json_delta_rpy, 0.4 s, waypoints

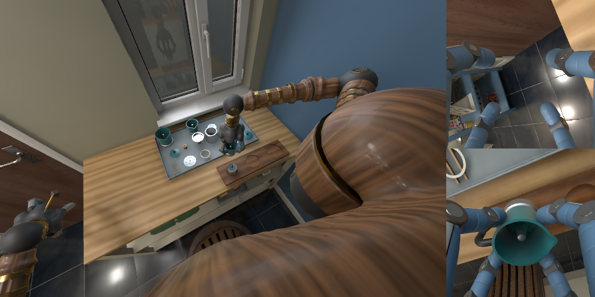R 477 -288 190, 0 0 -100, -92 -38 0, 58, tips 0 -37 179, 39 0 178, 0 40 179, -38 0 178. L 560 578 154, 59 40 -70, 28 -92 -29, 90, tips 0 55 179, 54 0 179, 0 -55 179, -54 0 179. Base. Head -29 57. Camera 96 -34 859, 48 -26 -84, -48 -88 0

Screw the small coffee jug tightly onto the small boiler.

{"right": {"position": {"x": -57.6, "y": 19.0, "z": -9.8}, "rotation": {"roll": 0.4, "pitch": 0.5, "yaw": 14.5}, "grip": 0.22, "thumb": {"thumb_x": 0.0, "thumb_y": 18.8, "thumb_z": -8.6}, "index": {"index_x": -25.9, "index_y": -0.2, "index_z": -12.5}, "middle": {"middle_x": 0.1, "middle_y": -27.4, "middle_z": -12.5}, "ring": {"ring_x": 25.3, "ring_y": -0.3, "ring_z": -11.5}}, "left": {"position": {"x": 0.1, "y": 0.1, "z": -0.1}, "rotation": {"roll": 0.0, "pitch": -0.1, "yaw": 0.0}, "index": {"index_x": -0.2, "index_y": 0.0, "index_z": -0.4}, "middle": {"middle_x": 0.0, "middle_y": 0.2, "middle_z": 0.3}, "ring": {"ring_x": 0.2, "ring_y": 0.0, "ring_z": -0.4}}, "base": {"forward": 0.1, "left": 0.1, "turn_left": 0.0}}
